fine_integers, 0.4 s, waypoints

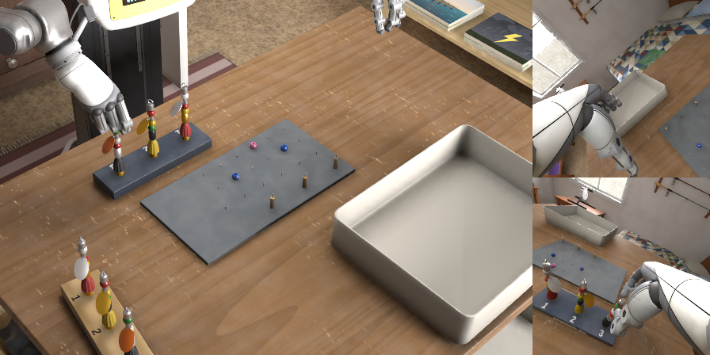R 541 -306 142, -1 21 -98, 99 13 2, 12, tips 16 31 122, 18 72 123, 7 47 76, -11 44 69. L 678 134 323, 0 0 -100, -100 0 0, 104, tips 9 10 133, 25 -112 135, 6 -113 135, -11 -113 131. Camera 1686 -809 1203, -58 43 -69, 56 83 5
54085,-30607,14248,-19679,-22469,-2363,1248,1640,3072,12236,1772,7209,12345,704,4671,7642,-1098,4378,6897,67784,13447,32301,22214,-22208,-45,10370,876,996,13308,2488,-11246,13485,650,-11256,13531,-1132,-11319,13130

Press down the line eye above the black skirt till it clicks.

54135,-30586,14574,-19676,-22472,-2368,1328,1643,3009,12239,1772,7252,12341,704,4695,7954,-1098,4378,7097,67802,13462,32287,22217,-22204,-23,10370,876,996,13307,2488,-11246,13485,650,-11256,13531,-1132,-11319,13130
